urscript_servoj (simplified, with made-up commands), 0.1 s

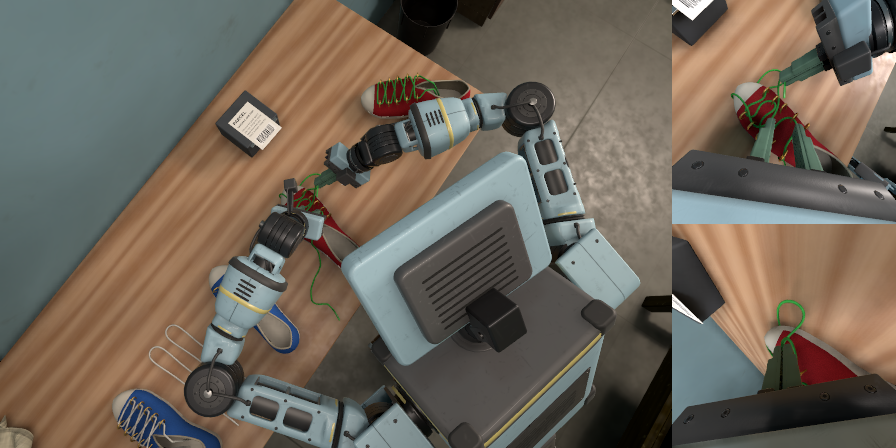R joints 129 32 -104 99 95 -31 122, 583 -2 65, 28 67 -68, -73 -31 -60, 1. L joints 126 39 -83 108 94 -71 16, 528 75 122, 18 -42 -89, -82 -57 11, 26. Torso joints 314. Base. Camera 321 182 1175, 14 -13 -98, -64 -77 1
right: servoj([2.2466, 0.5637, -1.8182, 1.7346, 1.6511, -0.5486, 2.1235])
right: rq_move(253)
left: servoj([2.1909, 0.6768, -1.4413, 1.8805, 1.6334, -1.2349, 0.2729])
left: rq_move(195)
set_torso([0.314])
set_base([0.000, 0.000, 0.0000])

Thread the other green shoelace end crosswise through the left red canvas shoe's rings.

right: servoj([2.2488, 0.5555, -1.8206, 1.7361, 1.6382, -0.5460, 2.1409])
right: rq_move(255)
left: servoj([2.2312, 0.6088, -1.4699, 1.8531, 1.5849, -1.2866, 0.4126])
set_base([0.000, 0.000, 0.0002])
